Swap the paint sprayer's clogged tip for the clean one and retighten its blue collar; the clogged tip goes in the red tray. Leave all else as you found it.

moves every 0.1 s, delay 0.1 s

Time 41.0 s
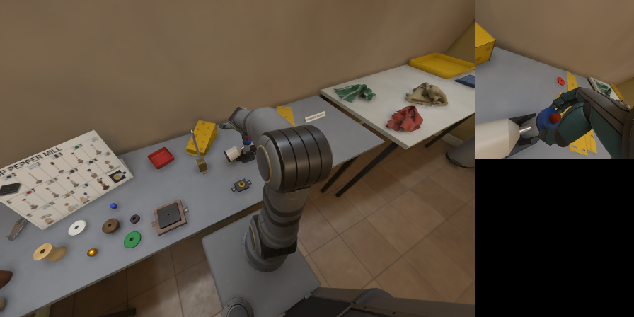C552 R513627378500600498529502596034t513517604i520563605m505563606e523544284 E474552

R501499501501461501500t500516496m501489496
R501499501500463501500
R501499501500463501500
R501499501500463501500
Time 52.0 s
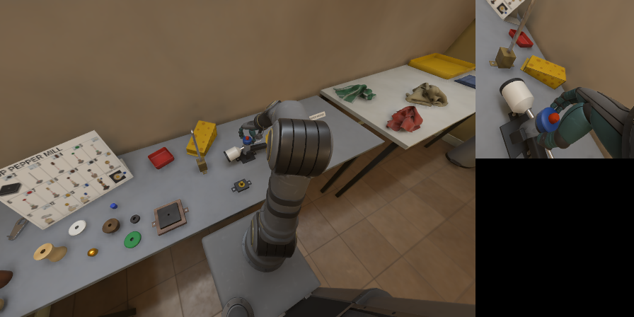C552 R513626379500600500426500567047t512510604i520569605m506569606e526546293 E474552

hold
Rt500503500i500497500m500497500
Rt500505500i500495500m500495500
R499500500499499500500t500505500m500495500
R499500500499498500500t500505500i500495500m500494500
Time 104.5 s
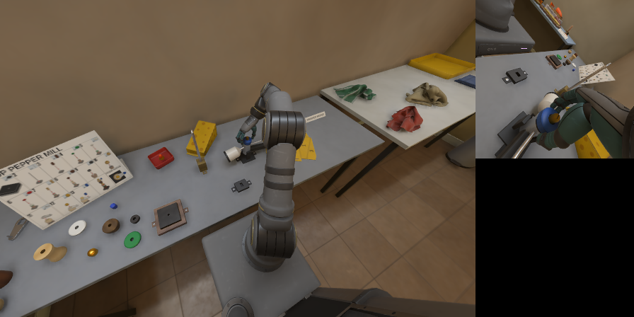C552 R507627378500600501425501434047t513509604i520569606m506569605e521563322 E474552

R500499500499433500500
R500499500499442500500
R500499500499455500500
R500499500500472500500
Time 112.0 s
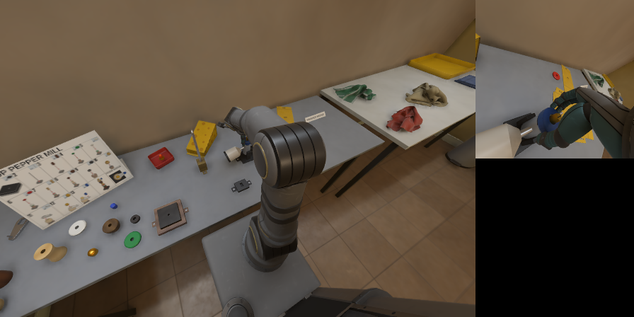C552 R512628378500600498540502592047t513510605i520569605m505569605e522544285 E474552

R501498502502457500500
R501499502501461500500
R502499502501462500500
R501499502501461500500
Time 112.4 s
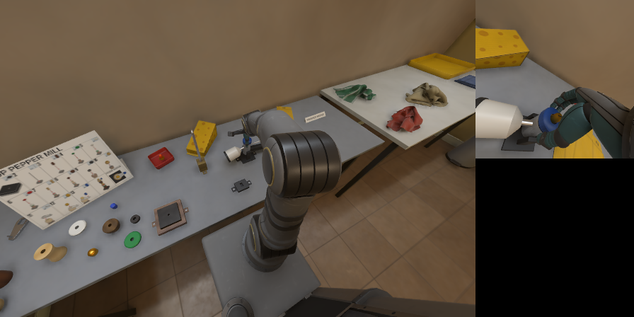C552 R512628378500600499494501600047t513510605i520569605m505569605e524544284 E474552

R500499502501460500500
R499498502502456501500
R499498502501447501500
R499498502501438501500
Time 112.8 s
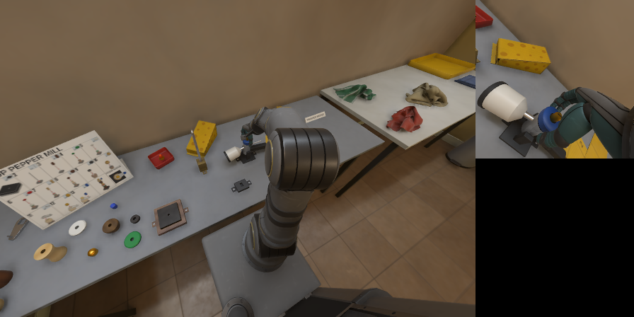C552 R513628378501600498452502588047t513510605i520569605m505569605e525545289 E474552

R499499502501432501500
R499499501501429502500
R500500501501428502500
R501500500500428501500
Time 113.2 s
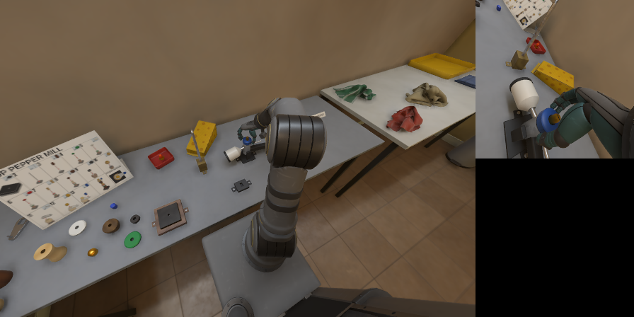C552 R512627379501600500406501534047t513510605i520569605m505569605e527550304 E474552

R501500500500428501500
R501500499499428500500
R501500499499428500500
R500500500499429500500
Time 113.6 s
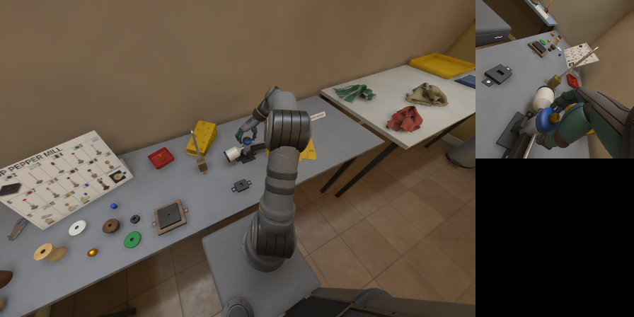C552 R512627379500600501410501457047t513510605i520569605m505569605e528560319 E474552

R500500500499429500500
R500499500499433500500
R500499500499442500500
R500499500499455500500
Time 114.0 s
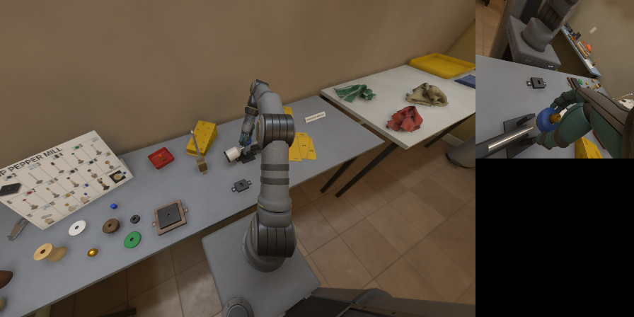C552 R507627378500600500463500407047t513510605i520569605m505569605e518569327 E474552

R500499500500472500500
R500500500500486500500
hold
hold
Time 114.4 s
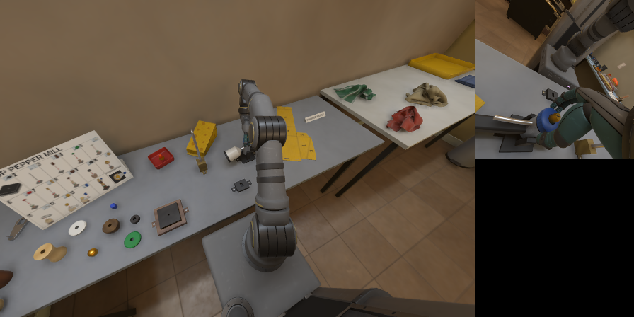C552 R508627378500600500493500400047t513510605i520569605m505569605e516570328 E474552

hold
hold
R500499500500501500500t500505500i500496500m500495500
Ri500495500
R500499500500502500500t500505500i500495500m500495500
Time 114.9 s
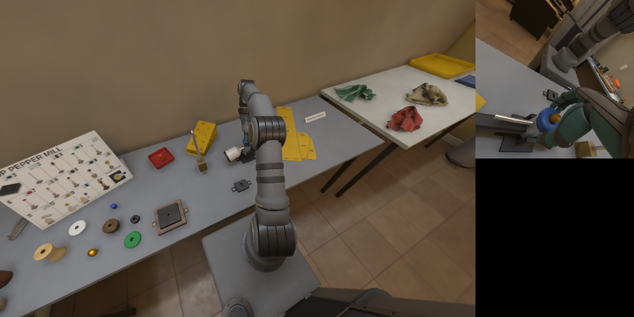C552 R507627378500600500493500400040t513513605i520566605m505565605e516570328 E474552

R500499500500504500500t500505500i500495500m500495500
R500500500500513500500t500500499i501500500m500495500
R500500501500525500500t500503500i500499500m500499500
R500500501500542500500t501507499i499497500m500498499
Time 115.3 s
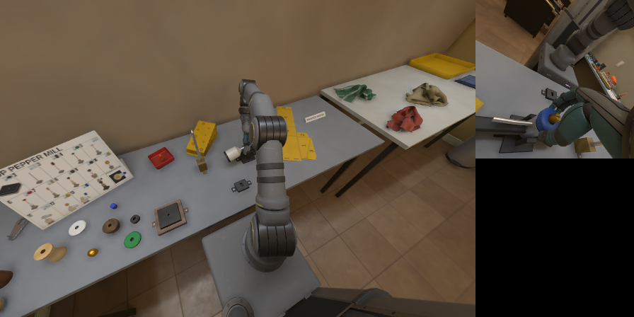C552 R507627378500600500482500402038t512513605i521564605m505563606e517570328 E474552

R500500501500558500500t501506500i499497500
R500500500500568500500t501505499m500497499
R500499500500574501500
R500499500500576501500
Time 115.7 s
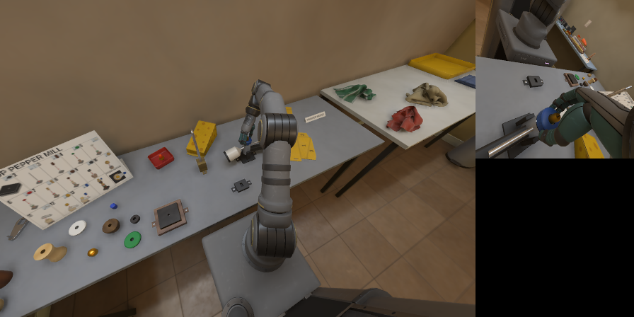C552 R507627378501600500425501433036t512514604i520564606m506563605e522563322 E474552

R500499500500576501500
R501499500500576501500
R501500500500576501500
R501500500500577500500
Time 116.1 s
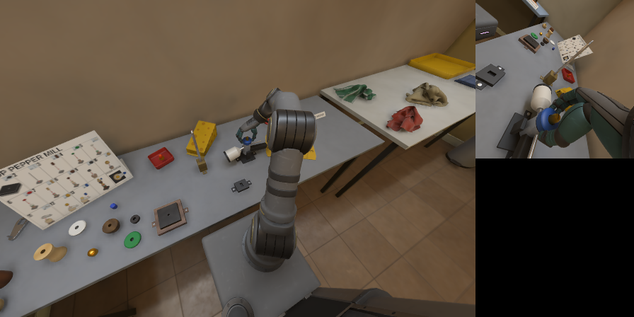C552 R512627379500600500400500508037t512514604i520563606m506563605e529552307 E474552

R501500500500576500500
R501500500500573500500t502507499
R501500499500570500500t502508499i500498499
R500500499501562500500i500497499
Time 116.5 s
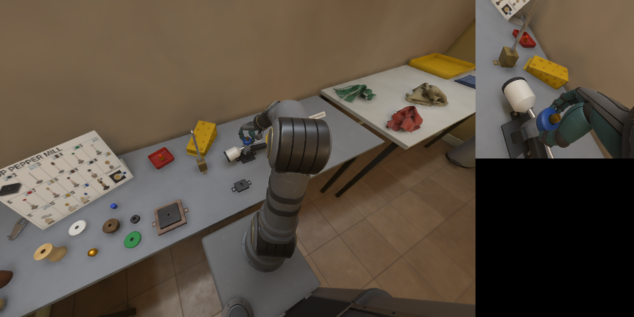C552 R513627379501600499437501578036t512515604i520564605m506563605e525545291 E474552

R500499500501551500500m500496499
R499499500502543500500t502505500
R499499501501538500500i499495500
R498500501501537500500
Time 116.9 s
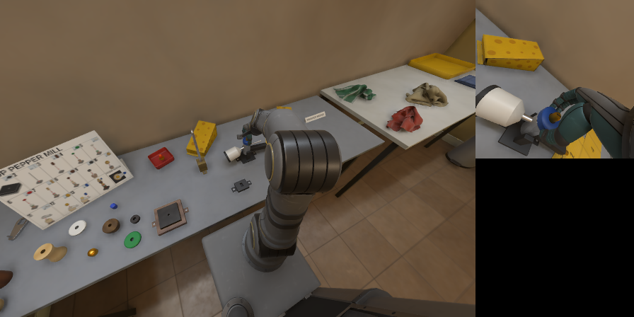C552 R508627378500600499487501599036t513516604i520565605m506564605e518543284 E474552

R498500501501537500500
R499500501501539499500
R499499502501541499500
R500499502500550498500
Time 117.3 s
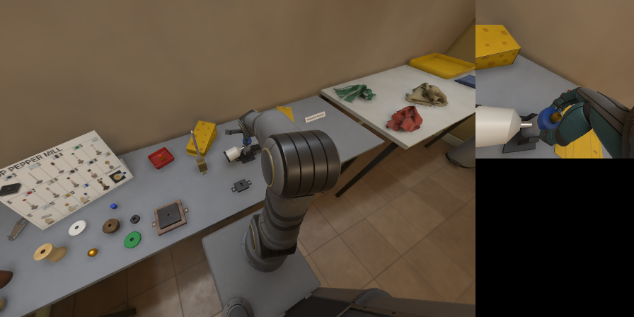C552 R512628378498600499527501596036t512516604i520565606m506565605e523544284 E474552

R500499502500560498500t504504499m499495499
R500499502500569498500
R500499502501574498500
R500499501500576497500
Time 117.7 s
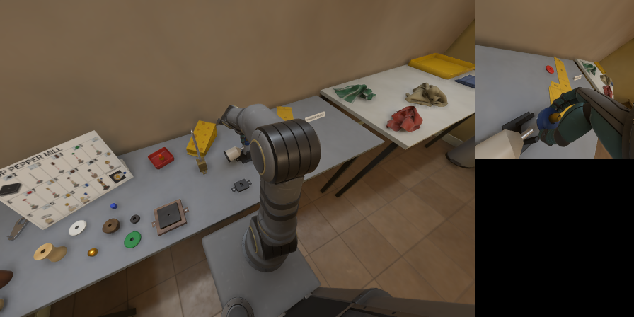C552 R513627379498600500582502558036t513515604i520564606m505563605e518547295 E474552

R500499501500576498500
R499499501499577498500
R499499501499576498500
R499499500498568499500
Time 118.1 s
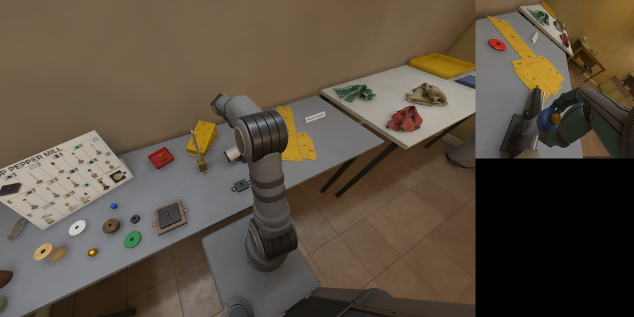C552 R513627379499600501598501479036t512514604i520563606m505564605e512555311 E474552

R499500499498557499500
R499500499499539499500
hold
hold
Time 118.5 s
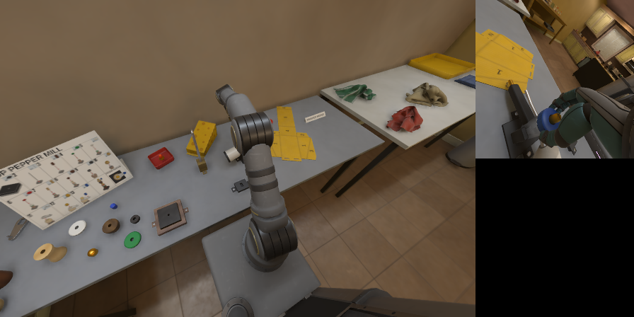C552 R508627378500600500574500433036t511515604i521563606m505564605e504563320 E474552

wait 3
Rt504509499i499496499m500494499
R500500500500501500500t505516497i498492498m500491497
Rt505523494i498488497m500487496
R500500500500503500500
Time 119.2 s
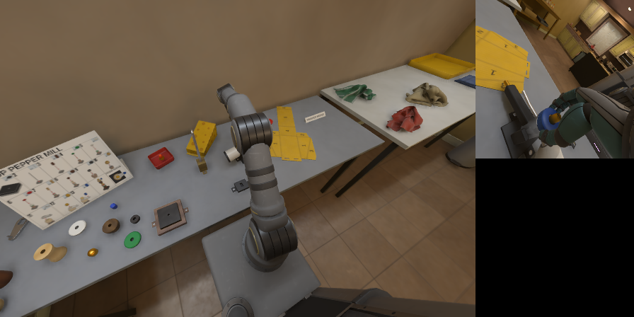C552 R507627378500600500572500431035t512516604i520562605m505563605e504563320 E474552

R500499500499508500500t505523494
R500499500499516500500
R500499500500528501500
R500499500500537500500
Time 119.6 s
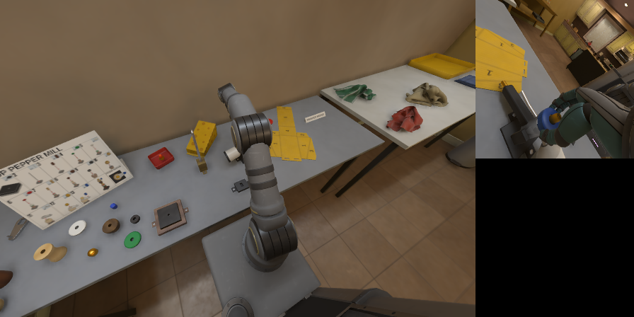C552 R508627378500600500565500424034t511516604i521562605m506563605e505565322 E474552

R499499500500538500500
R499499499500534500500t509523494m499487496
R499499499500523500500t512523494m498486496
hold
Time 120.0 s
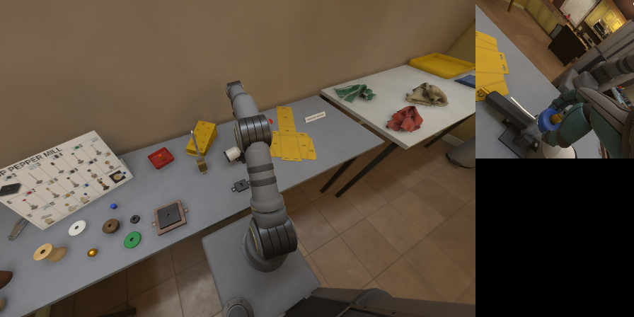C552 R508627378500600500533500405033t507517604i521561605m507564605e506569326 E474552

hold
Rt515523494
hold
hold
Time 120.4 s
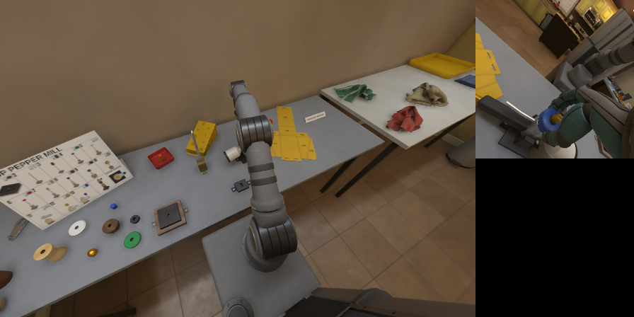C552 R508627378501600500527500404033t507517604i522561605m506563605e507569326 E474552

Rt508512498i498494499m499493498
Rt499500500i500499500m500499500
Rt500499500i500501500m500501500
R498498500500501501500t501499500i499502500m500502500
R499496500500498501500t501498500i499503500m500502500
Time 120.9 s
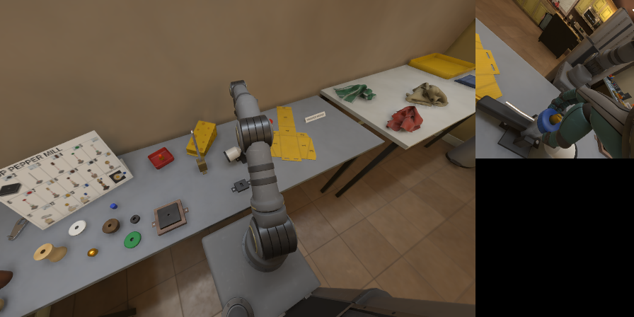C552 R508627378501600500526500403036t506515604i523562605m506565605e507569326 E474552

R499493500500494500500t501498500i499503500m500503500
R500488500500488500500t502492500i499508500m500508500
R500484500500482500500t504488500i499512500m500512500
R501480500500479500500t504490501m500508500
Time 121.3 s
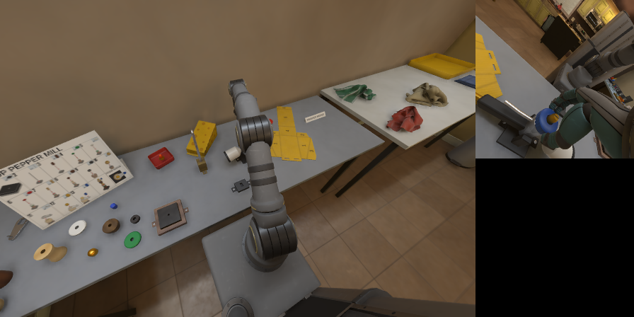C552 R507625378500600500533500406047t508510604i521569605m506571605e506568325 E474552

R500479500500477500500i499505500
R500477500500476500500t502498500
R500475500500476500500
R500473499500476500500
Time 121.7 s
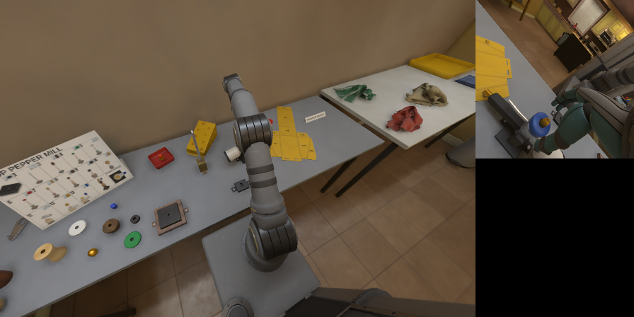C552 R507618378500600500555500417062t512502605i520576605m506576605e505564322 E474552

R501472498500476499500t501500500
R501471497500476499500
R501471497500475499500
R501471496500475500500
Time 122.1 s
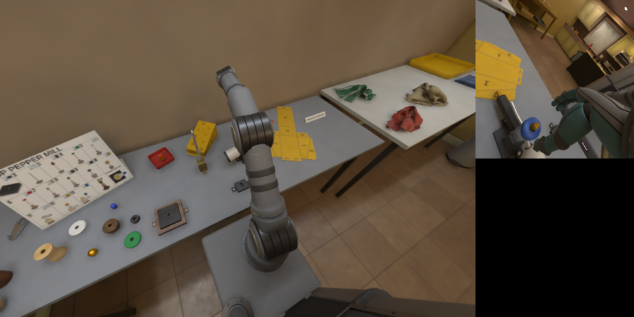C552 R508609378500600500575500434062t513502604i520576605m506576605e504559316 E474552

R501472494500476500500
R501476490500476500500
R501482488500478500500
R501492490500481500500
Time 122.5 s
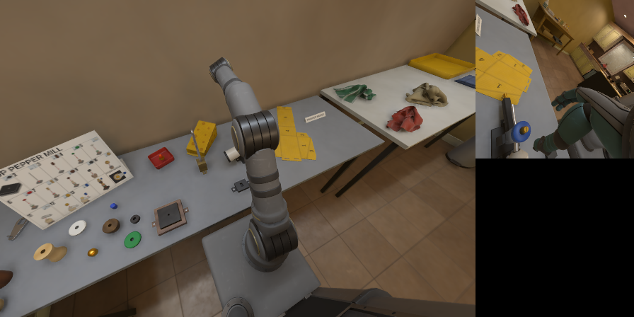C552 R508601376500600500590500456062t513502604i520576605m506576605e506553308 E474552

R501500493500485500500
R500504497
hold
hold
